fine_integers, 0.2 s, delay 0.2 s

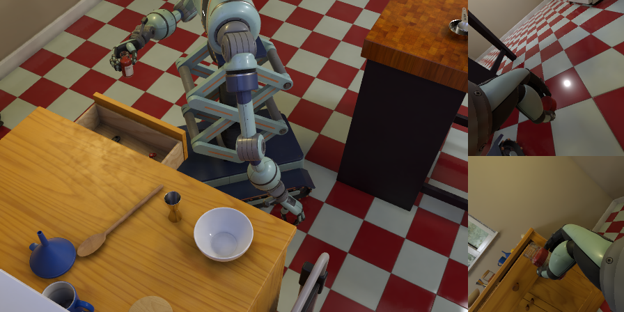R 425 -12 799, 0 100 -1, 100 0 5, 36, tips 15 21 124, 21 72 125, 4 72 126, -12 72 121. L -123 466 202, 1 0 -100, 82 -57 0, 32, tips 15 -20 124, 24 -66 125, 6 -68 125, -10 -43 56. Camera 441 1560 2081, -17 -62 -77, -96 27 0
42500,-1216,79850,-11851,-12530,-12414,3612,1524,2078,12419,2107,7204,12507,415,7176,12561,-1239,7159,12131,-12253,46558,20151,27834,14563,95,3170,1519,-2049,12417,2415,-6628,12503,624,-6810,12517,-1001,-4298,5551

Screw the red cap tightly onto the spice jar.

42453,-1185,83562,-11850,-12526,-12414,2097,1599,4376,11818,2076,6107,12241,388,6405,12300,-1212,6744,12029,-12270,46518,23826,27835,14562,94,1717,1620,-3650,12109,2275,-5891,12317,606,-6025,12278,-997,-4224,5626
